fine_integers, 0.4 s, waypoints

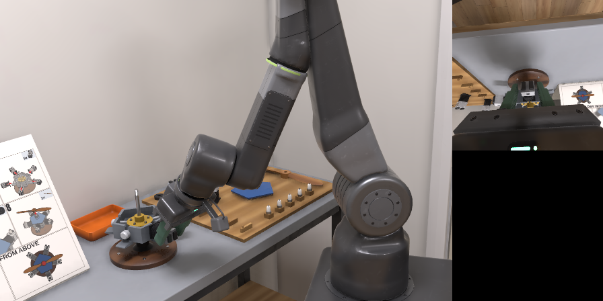R 441 61 895, 52 -23 -82, 41 91 0, 40. Base. Camera -27 988 1424, 32 -89 -33, -94 -32 -6
44129,6096,89457,5389,24873,-1669,3950,0,0,0

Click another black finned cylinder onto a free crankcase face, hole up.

43291,6485,91012,5433,24829,-1738,3735,-23,14,6
